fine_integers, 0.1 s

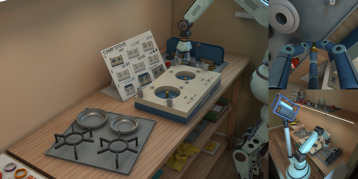R 523 30 875, 1 0 -100, -10 99 0, 10, tips 0 -11 146, 12 7 146, -12 8 146. Base. Camera -267 1684 1714, 51 -71 -49, -82 -56 -4
52305,2953,87542,-1590,31295,63,995,0,-1077,14648,1172,679,14635,-1242,768,14599,0,0,0

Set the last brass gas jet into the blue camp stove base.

52093,3406,90642,-2136,31264,65,0,0,123,14017,-439,-245,13687,249,-122,13703,2,-7,-3
